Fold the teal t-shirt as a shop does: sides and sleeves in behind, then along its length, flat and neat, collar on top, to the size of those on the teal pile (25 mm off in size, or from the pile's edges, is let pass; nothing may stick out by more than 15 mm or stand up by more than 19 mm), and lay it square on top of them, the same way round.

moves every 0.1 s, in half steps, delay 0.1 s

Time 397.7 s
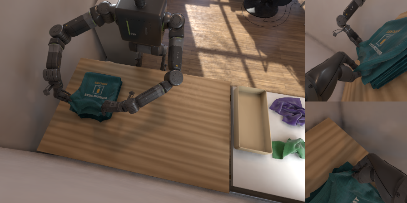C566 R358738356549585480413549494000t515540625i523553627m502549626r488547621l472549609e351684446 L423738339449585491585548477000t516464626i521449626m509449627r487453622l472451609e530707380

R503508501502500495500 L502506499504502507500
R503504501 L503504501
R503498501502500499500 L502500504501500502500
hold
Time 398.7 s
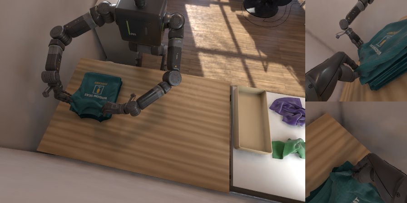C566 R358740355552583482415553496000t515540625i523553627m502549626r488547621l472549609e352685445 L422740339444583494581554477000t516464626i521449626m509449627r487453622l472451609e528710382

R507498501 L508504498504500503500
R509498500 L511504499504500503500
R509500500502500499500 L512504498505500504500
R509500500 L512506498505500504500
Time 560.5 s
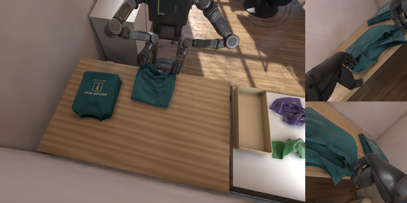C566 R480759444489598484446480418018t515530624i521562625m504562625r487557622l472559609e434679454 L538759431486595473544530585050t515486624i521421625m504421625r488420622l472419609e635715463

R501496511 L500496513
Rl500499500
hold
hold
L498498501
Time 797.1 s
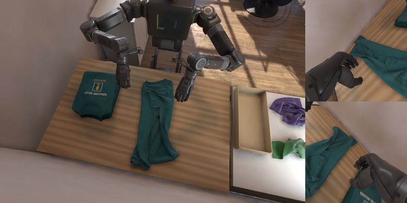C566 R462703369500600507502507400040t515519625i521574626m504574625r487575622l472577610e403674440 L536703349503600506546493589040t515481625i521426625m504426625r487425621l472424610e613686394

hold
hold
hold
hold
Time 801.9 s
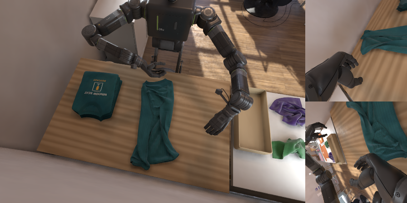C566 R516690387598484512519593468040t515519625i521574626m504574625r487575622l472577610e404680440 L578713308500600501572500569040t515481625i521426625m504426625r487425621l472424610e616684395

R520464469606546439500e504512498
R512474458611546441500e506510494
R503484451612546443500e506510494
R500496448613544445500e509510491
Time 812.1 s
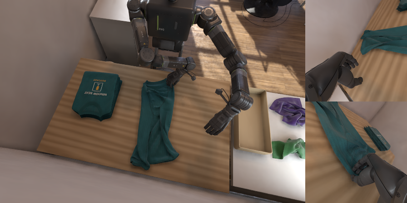C566 R534764400493600497409493459009t516533624i521556626m504556626r487554622l472554610e486697413 L578713308500600501572500569040t515481625i521426625m504426625r487425621l472424610e616684395

Rt500506500i500492499m500494500r500495500
R496502502t500507499m500493499
Rt500508499m500499499
Rt501511497i499493498m500496498
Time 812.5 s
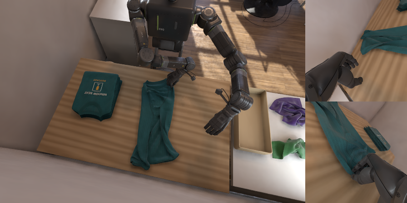C566 R533764400493600497409493459001t515535625i522551626m504551626r487548622l472549610e485697413 L578713308500600501572500569040t515481625i521426625m504426625r487425621l472424610e616684395

Rt502525490i498486494m501492496
Rt504537482i497479490m501488494
Rt505539479i496477489m501487493
hold
hold
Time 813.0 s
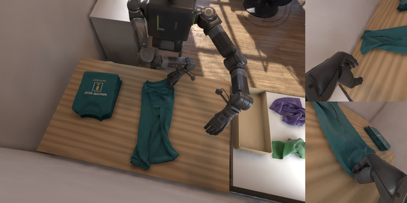C566 R534764400493600497409493459000t515537625i522551626m503551626r487547622l472549610e485697413 L578713308500600501572500569040t515481625i521426625m504426625r487425621l472424610e616684395

R497502504m503489494
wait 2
R497494504
R496484502e502486495
R494474501e500476491
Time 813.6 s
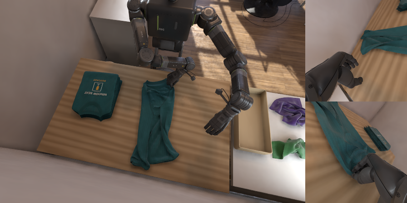C566 R533763400493600497409493458000t515538625i521551626m502549625r487547622l472549610e485697413 L578713308500600501572500569040t515481625i521426625m504426625r487425621l472424610e616684395

R494468501500498500500e497472490
R493464499e497468490
R492464498500496500500e494466489
R489464497500494500500e488468490
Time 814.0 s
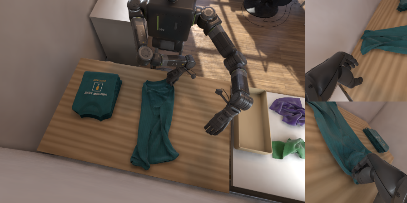C566 R532756399493600497410493458000t515539624i521551626m502548624r487547622l472549610e483689410 L578713308500600501572500569040t515481625i521426625m504426625r487425621l472424610e616685395

R484464495500494500500e486470491
R482464491500494500500e482470491
R481468490500494500500e480474492
R479472491500494500500
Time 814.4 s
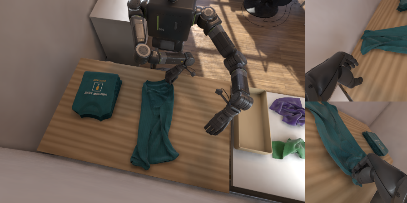C566 R529749398494600497412493453000t515539624i521551626m502548624r487547622l472549610e479683408 L578713308500600501572500569040t515481625i521426625m504426625r487425621l472424610e616685395

R478474489500494500500
R481478490
R485484492498496501500
R491490496
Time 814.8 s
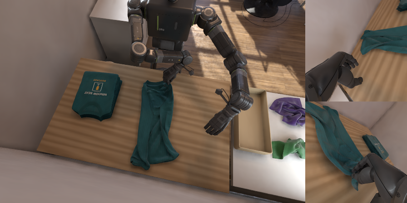C566 R526745395494600497413493450000t515539624i521551626m502548624r487547622l472549610e475680407 L578713308500600501572500569040t515481625i521426625m504426625r487425621l472424610e616685395

hold
hold
hold
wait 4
R490490498500498500500
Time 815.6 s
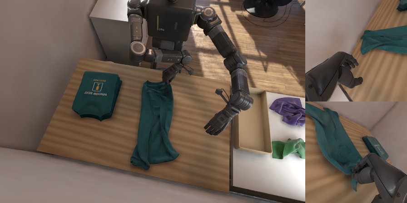C566 R525744394493600496414492449000t515539624i521551626m502548624r487547622l472549610e474679407 L578713308500600501572500569040t515481625i521426625m504426625r487425621l472424610e616685395

R480482492500496500500
R473478487500496500500
R470476486498494501500
R467472486498492501500
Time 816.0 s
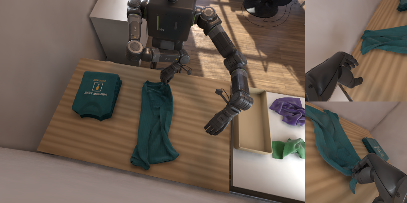C566 R521741392493600496416492447000t515539624i521551626m502548624r487547622l472549610e471677407 L578713308500600501572500569040t515481625i521426625m504426625r487425621l472424610e616685395

R467472484498492501500
R462470479498492501500
R461470478498492501500t505537481e461458503
R459468474498492501500e469436505
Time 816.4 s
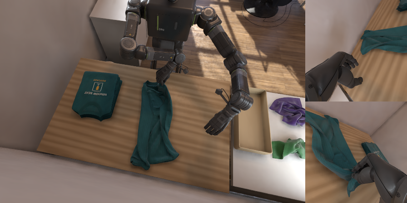C566 R513735388493600495419491442000t515539624i521551626m502548624r487547622l472549610e463672407 L578713308500600501572500569040t515481625i521426625m504426625r487425621l472424610e616685395

R458468472499490503500e468440508
R457470471499490503500e460458510
R456472469498490501500t505538480i497476488m503490495e458470511 Le503496501
R454474468498490501500e457472514
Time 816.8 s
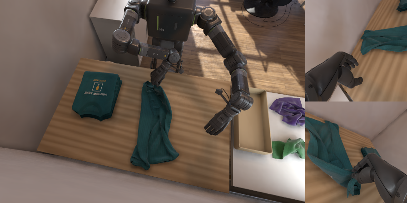C566 R504729381492599494424490436000t515539625i521552626m502548624r487547622l472549610e455660408 L578713308500600501572500569040t515481625i521426625m504426625r487425621l472424610e616685395

R455472467496488502500e460476514
R458476468497488504500e460482514
R458478468497488504500e463482515
R459478465496488502500
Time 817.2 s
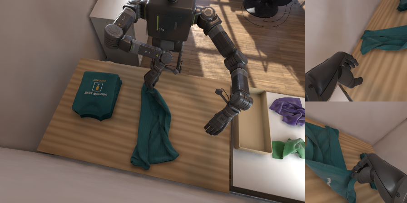C566 R495724373491599491429487430000t515540625i522552626m502547625r487547622l472549610e445655411 L578713308500600501572500569040t515481625i521426625m504426625r487425621l472424610e616684395

R460480467496488502500
R463482468496490502500
R466484470496490502500
R470486473496492502500
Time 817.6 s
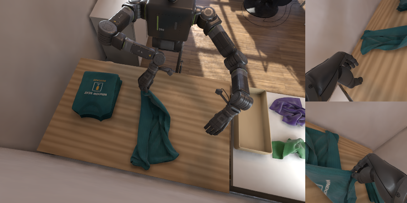C566 R486720365490599488437485424000t515540625i522552626m502547625r487547622l472549610e436652416 L578713308500600501572500569040t515481625i521426625m504426625r487425621l472424610e616684395

R473488474496492502500
R474490477498492501500
R479492482498494501500
R485494490
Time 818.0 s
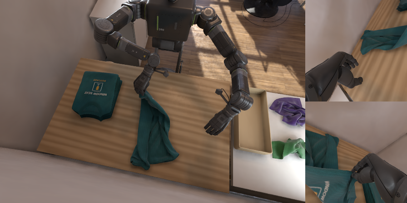C566 R481718360490599487441483421000t515540625i522552626m502547625r487547622l472549610e433651418 L578713308500600501572500569040t515481625i521426625m504426625r487425621l472424610e616684395

R495496498
hold
hold
hold
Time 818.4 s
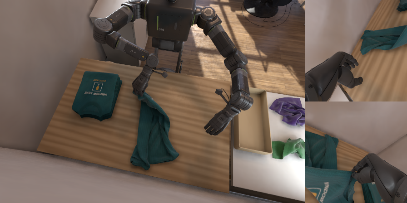C566 R480718359489598486441482421000t515540625i522552626m502547625r487547622l472549610e432651418 L578713308500600501572500569040t515481625i521426625m504426625r487425621l472424610e616684395

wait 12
R497498504 L497496504
R496498505 L496496505 B500501500
R494498506 L494496506 B501502500
R493496508 L495498507 B502504500
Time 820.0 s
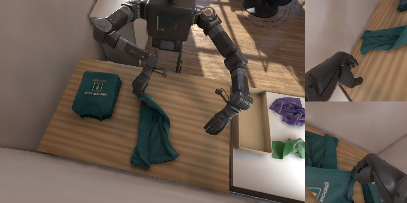C566 R480718359489598486441482421000t515540625i522552626m502547625r487547622l472549610e431651418 L577712308500600501572500569040t515481625i521426625m504426625r487425621l472424610e617684395

R491498509 L493498508 B503505500
R489498508 L489498510 B503505500
R488498511 L486496512 B503506500
R484496513 L482496514 B504508500
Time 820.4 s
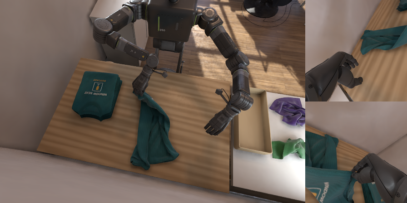C566 R480718359489598486441482421000t515540625i522552626m502547625r487547622l472549610e431651418 L578713308500600501572500569040t515481625i521426625m504426625r487425621l472424610e620685394

R483496516 L483496516 B505509500
R483498516 L483498516 B505509500
R482498517 L482498517 B505510500
R480498517 L480498517 B506511500
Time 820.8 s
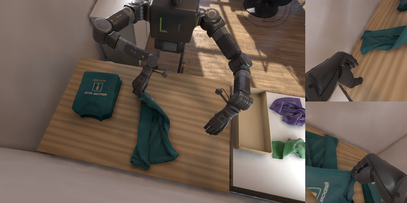C566 R480718359489598486441482421000t515540625i522552626m502547625r487547622l472549610e431651417 L578713308500600501572500569040t515481625i521426625m504426625r487425621l472424610e624686392

R476498519 L479496520 B507512500
R476498519 L478498518 B507512500
R475498522 L475498520 B507513500
R475498522 L474496523 B507514500
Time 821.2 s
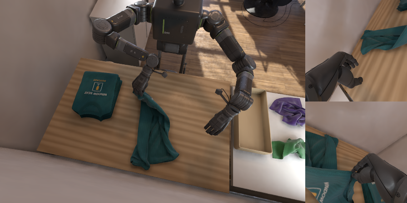C566 R480718359489598486441482421000t515540625i522552626m502547625r487547622l472549610e431651417 L578713308500600500572500569040t515481625i521426625m504426625r487425621l472424610e629687389

R475498522 L475496525 B507514500
R475498522 L475498522 B507514500
R474498523 L474498523 B508514500
R472498524 L472496524 B508515500
